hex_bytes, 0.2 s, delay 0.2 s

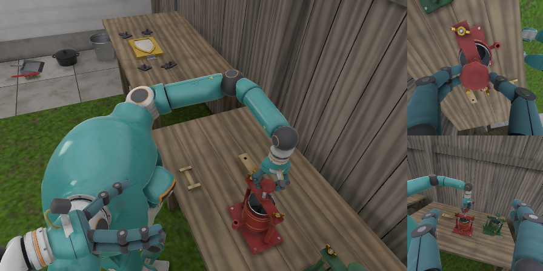R -102 458 273, 84 10 53, 54 -21 -82, 126, tips 0 -75 146, 12 74 147, -12 74 147. L 260 773 561, 0 100 2, -100 1 -1, 46, tips 0 33 145, 12 -30 146, -12 -31 147. Base. Camera 1794, 3 70 72, 100 -5 0

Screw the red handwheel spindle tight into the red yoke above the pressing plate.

80080080080080080000080080080080080080080080080075F7AB8017F47F87258EC8008267F68007BF7FF8007D67FF800800800
